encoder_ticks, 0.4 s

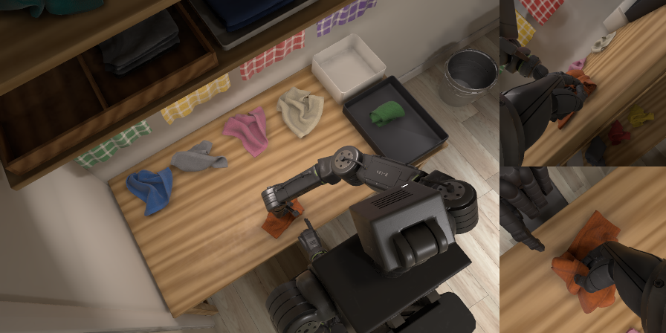R joints 56 -7 -116 54 65 -64 -22, 397 9 848, 12 -72 -68, -11 68 -73, 7, tips 14 33 102, 17 52 104, 3 52 104, -11 49 102, -24 51 92. L joints -27 8 -41 90 -84 -34 89, 273 11 837, 37 -5 -93, -92 13 -37, 0, tips 28 -66 80, 24 -92 102, 5 -33 54, -8 -31 50, -18 -31 46. Torso joints 935. Base. Camera 57 228 2288, 36 -11 -93, -51 -85 -10
2681,1970,728,2665,2792,1320,1802,7,14,33,102,17,52,104,3,52,104,-11,49,102,-24,51,92,1740,2135,1576,3073,1092,1659,3060,0,28,-66,80,24,-92,102,5,-33,54,-8,-31,50,-18,-31,46,935,0,0,2048

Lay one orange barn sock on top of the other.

2636,1914,750,2561,2755,1271,1763,0,14,40,100,17,47,103,3,50,104,-11,49,102,-23,52,92,1741,2134,1576,3071,1092,1659,3061,0,28,-66,80,24,-92,102,5,-33,54,-8,-31,49,-18,-31,47,936,0,0,2048
